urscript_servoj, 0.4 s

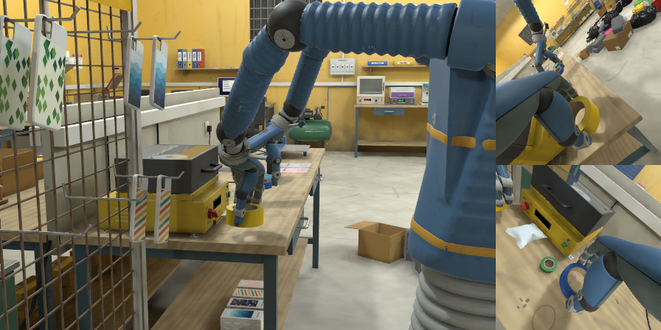R joints 110 28 -33 71 -94 50 60, 688 -711 94, 1 -1 -100, 94 34 1, 101, tips 27 13 198, 38 141 199, 7 140 199, -22 133 194. L joints 100 -13 38 65 16 -22 -100, 651 -270 84, 14 -12 -98, 13 99 -11, 105, tips 27 -11 198, 37 -141 200, 7 -141 199, -22 -135 194. Torso joints 381. Camera 328 1395 503, 18 -97 -16, -98 -19 -1
servoj([1.9223, 0.4876, -0.5792, 1.2392, -1.6470, 0.8784, 1.0486]) # right
rq_move(87) # right
set_thumb([0.027, 0.013, 0.198]) # right
set_index([0.038, 0.141, 0.199]) # right
set_middle([0.007, 0.140, 0.199]) # right
set_ring([-0.022, 0.133, 0.194]) # right
servoj([1.7500, -0.2198, 0.6706, 1.1431, 0.2863, -0.3753, -1.7465]) # left
rq_move(82) # left
set_thumb([0.027, -0.011, 0.198]) # left
set_index([0.037, -0.141, 0.200]) # left
set_middle([0.007, -0.141, 0.199]) # left
set_ring([-0.022, -0.135, 0.194]) # left
set_torso([0.381])

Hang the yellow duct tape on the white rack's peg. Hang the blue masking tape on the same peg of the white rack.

servoj([1.9434, 0.4787, -0.6042, 1.2537, -1.6685, 0.8987, 1.0717]) # right
rq_move(111) # right
set_thumb([0.028, 0.045, 0.195]) # right
set_index([0.036, 0.120, 0.198]) # right
set_middle([0.007, 0.129, 0.198]) # right
servoj([1.8221, -0.1859, 0.6861, 1.2370, 0.2889, -0.3749, -1.7255]) # left
rq_move(106) # left
set_thumb([0.029, -0.046, 0.195]) # left
set_index([0.037, -0.119, 0.199]) # left
set_middle([0.007, -0.128, 0.198]) # left
